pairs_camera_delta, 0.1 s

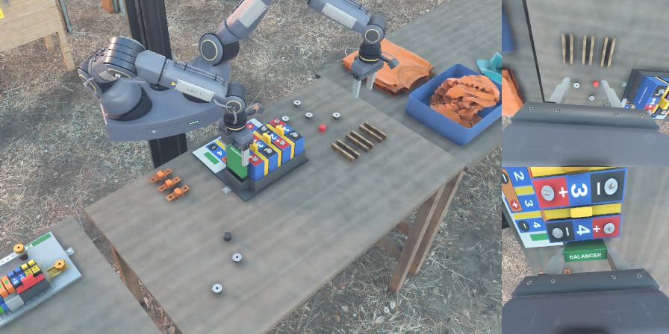R -45 -39 1531, 0 69 72, 65 55 -53, 74. L 371 -258 1629, 0 69 72, -77 46 -45, 59. Base. Camera 1213, 0 -69 -72

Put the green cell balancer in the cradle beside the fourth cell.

R: position x=+0 y=+10 z=+11 rotation rx=-0.4 ry=-0.1 rz=+0.1 grip=-10 | L: position x=+0 y=+0 z=+0 | base forward=+0 left=+0 turn_left=+0.0
